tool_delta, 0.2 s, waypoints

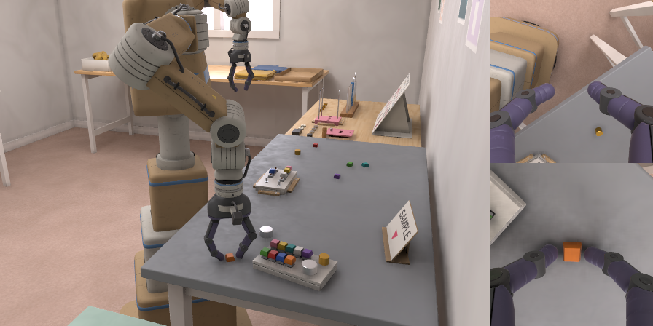R -35 522 852, 0 100 0, -98 0 -20, 25, tips 0 -21 146, 0 20 146. L -17 316 1753, 0 100 1, 83 0 56, 32, tips 0 24 147, 0 -24 147. Base. Camera 1378, 0 34 94, 100 1 0

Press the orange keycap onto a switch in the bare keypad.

R500501501500500499493t500504500i500496500 L500500500500500500501i500500500 B500500501
